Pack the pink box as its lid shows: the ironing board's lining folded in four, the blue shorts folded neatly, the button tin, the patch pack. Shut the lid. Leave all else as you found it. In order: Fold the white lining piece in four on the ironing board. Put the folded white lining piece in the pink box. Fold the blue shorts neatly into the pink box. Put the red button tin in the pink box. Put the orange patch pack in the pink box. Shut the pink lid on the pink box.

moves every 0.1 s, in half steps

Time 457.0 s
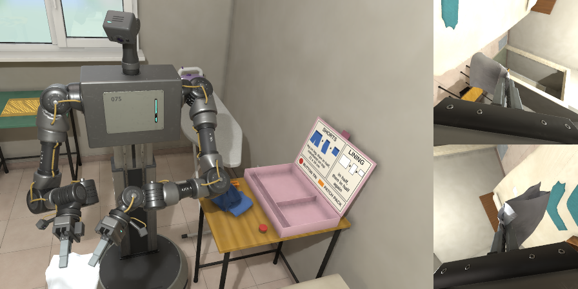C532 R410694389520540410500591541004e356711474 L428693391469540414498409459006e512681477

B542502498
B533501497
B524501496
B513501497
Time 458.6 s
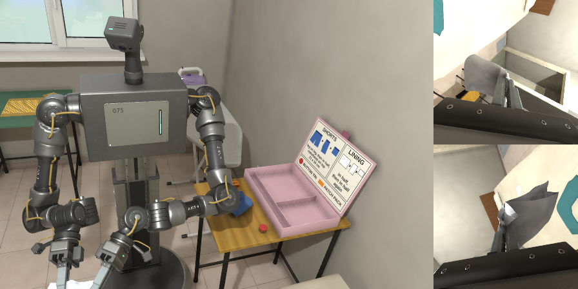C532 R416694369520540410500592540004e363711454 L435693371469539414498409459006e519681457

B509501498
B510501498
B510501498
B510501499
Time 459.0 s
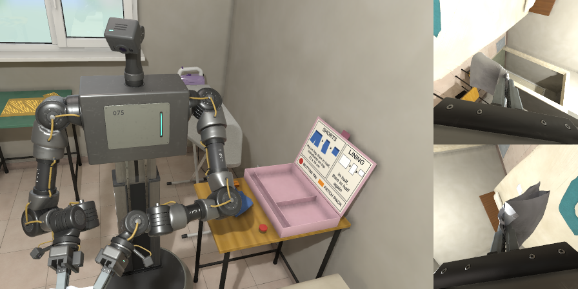C532 R417694365519540410500592540004e364711450 L436693367469539414498409459006e520681453

B511501499
B511501499
B511501498
B511501498
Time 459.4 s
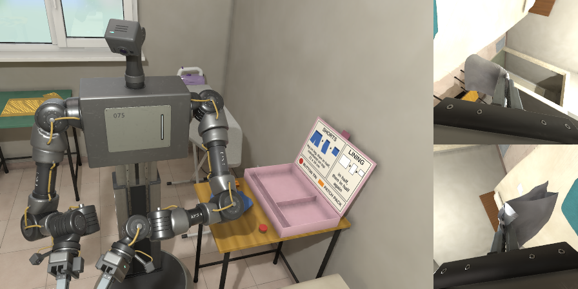C532 R419694360520540410500591540004e365711445 L438693362469539414498409459006e522681448

B510501498
B510501497
B510501498
B510501498
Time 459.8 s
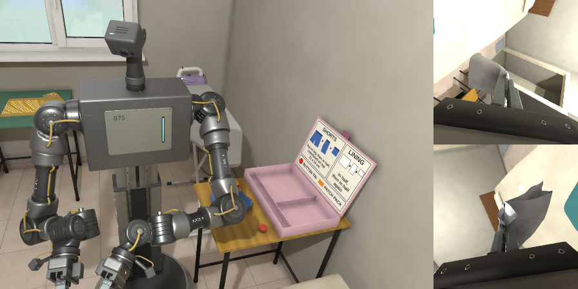C532 R420694356520540410500592540004e367711441 L439693358469539414498409459006e523681444

B509501497
B509501497
B509501498
B508501498
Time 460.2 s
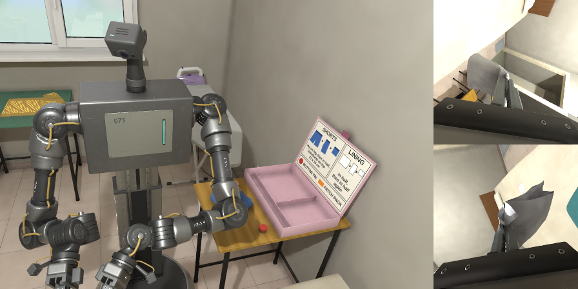C532 R421694352520540410500592540004e368711437 L440693354469539414498409459006e524681440

B507501498
B506501499
B505501499
B504501500
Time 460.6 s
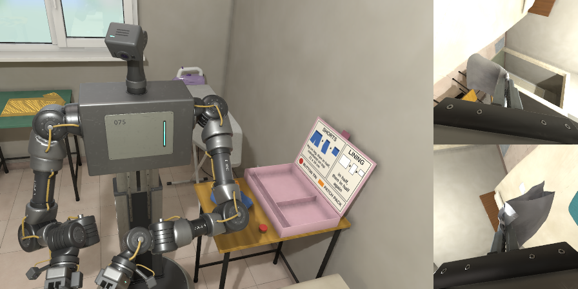C532 R422694350519540410500591540004e369711435 L440693352468539414498409459006e525681437

B504501500
hold
B502501501
hold
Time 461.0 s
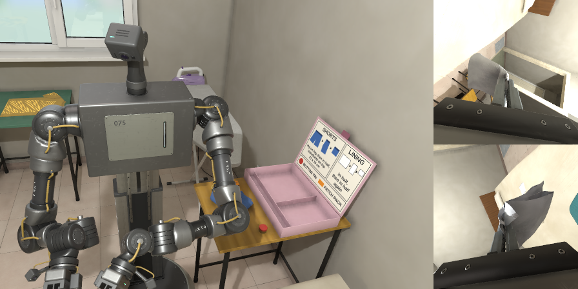C532 R422694349519540410500591540004e369711434 L440693351468540414498409459006e525681436

hold
B500500500
hold
hold
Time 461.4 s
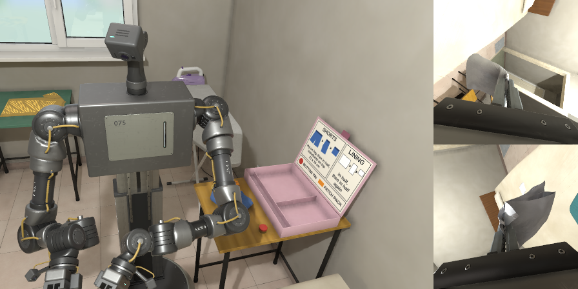C532 R422694349519540410500592540004e369711434 L440693351468539414498409459006e525681436

hold
hold
hold
hold
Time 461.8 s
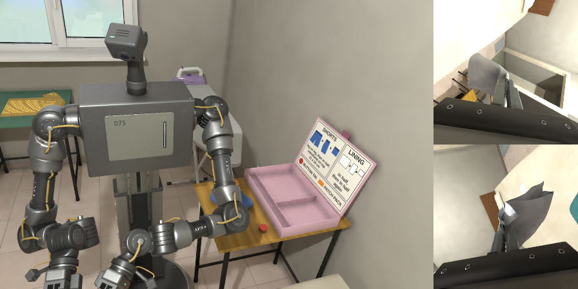C532 R422694348519540410500592540004e369711434 L441693350468539414498409459006e525681436

hold
hold
hold
hold
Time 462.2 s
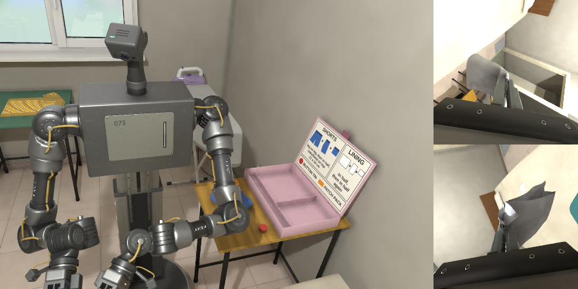C532 R422694348519540410500592540004e369711434 L441693350468539414498409459006e525681436

hold
hold
hold
hold
hold
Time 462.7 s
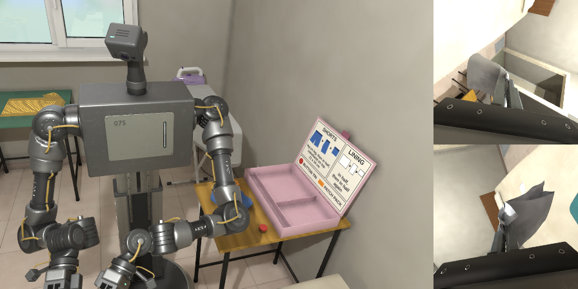C532 R422694348519540410500592540004e369711434 L441693350468539414498409459006e525681436

hold
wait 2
B500500503
B500500511
B500500523
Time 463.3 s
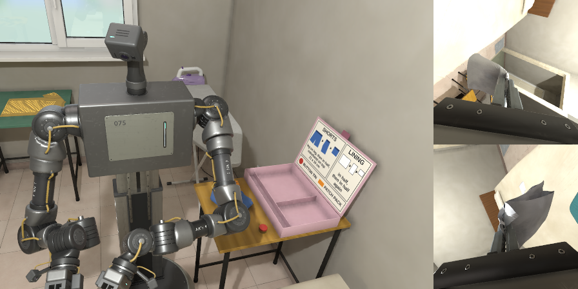C532 R424694348520540410500591540004e370711433 L442693350469540413498409459006e526681437

L504500502 B500500536
R504500500 B500500548
R506500501 L504500500 B500500557
B500500564
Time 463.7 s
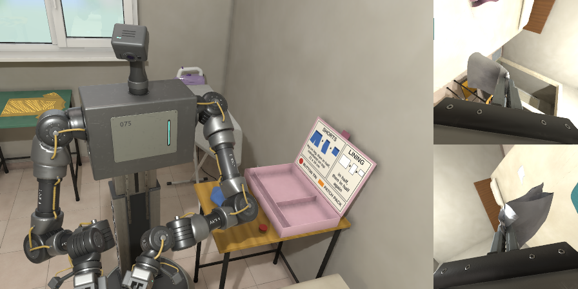C532 R446694348532540414494591540004e381711424 L464693352481540410504409459006e535681450

L502498501 B500500570
L501498503 B499500575
B499500577
R501498503 L501500503 B499500578
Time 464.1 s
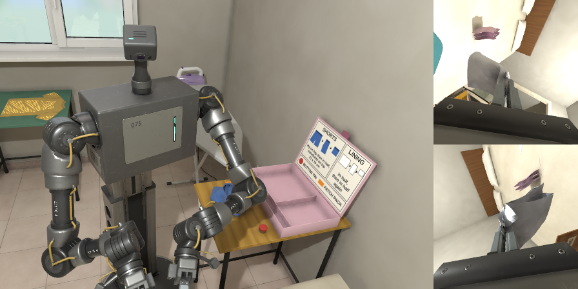C532 R481694353550540423485591538004e400711414 L497693362502540408513409461006e545681473

B500500574
B500500570
B499500563
B499500556
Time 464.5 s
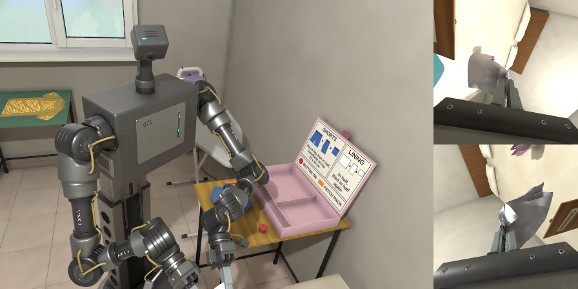C532 R512694366566540436478591534004e421711408 L527693378521540411521409465006e549681497

B500500546
L498498499 B500500536
R499500497 L497500497 B499500524
R497500497 B499500511
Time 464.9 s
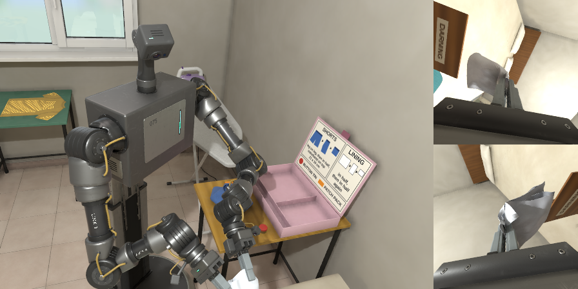C532 R528694376572540444474591531004e432711407 L540693389531539414525409467006e550681509

R493500497 B500500504
L496498498 B500500503
R500500500 B501500506
L502500501 B501500509
